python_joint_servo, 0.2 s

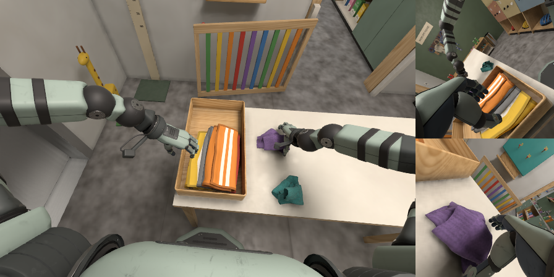R joints 92 49 53 97 24 28 -53, 548 -267 19, 2 1 -100, 100 0 2, 81, tips 12 -23 95, 17 102 96, 3 102 97, -11 103 94. L joints 125 49 43 125 21 -20 -103, 376 106 176, 1 -7 -100, 3 100 -7, 46, tips 13 -10 105, 17 -69 105, 3 -69 105, -10 -69 102. Torso joints 747. Base. Head 5 58. Camera 123 6 685, 52 5 -85, 9 -100 0
right.servo_j([1.602, 0.863, 0.921, 1.685, 0.423, 0.494, -0.919])
right.gripper.move(0.081)
right.move_thumb(0.012, -0.023, 0.095)
right.move_index(0.017, 0.102, 0.096)
right.move_middle(0.003, 0.102, 0.097)
right.move_ring(-0.011, 0.103, 0.094)
left.servo_j([2.182, 0.856, 0.745, 2.190, 0.372, -0.342, -1.801])
left.gripper.move(0.046)
left.move_thumb(0.013, -0.010, 0.105)
left.move_index(0.017, -0.069, 0.105)
left.move_middle(0.003, -0.069, 0.105)
left.move_ring(-0.010, -0.069, 0.102)
torso.move(0.747)
base.move(0.000, 0.000, 0.000)
head.move(0.087, 1.013)

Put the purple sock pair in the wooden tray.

right.servo_j([1.593, 0.914, 0.885, 1.740, 0.255, 0.550, -1.043])
right.move_thumb(0.013, -0.024, 0.095)
right.move_middle(0.003, 0.103, 0.097)
left.servo_j([2.183, 0.856, 0.745, 2.191, 0.372, -0.341, -1.800])
left.move_index(0.018, -0.069, 0.105)
base.move(0.000, 0.000, 0.001)
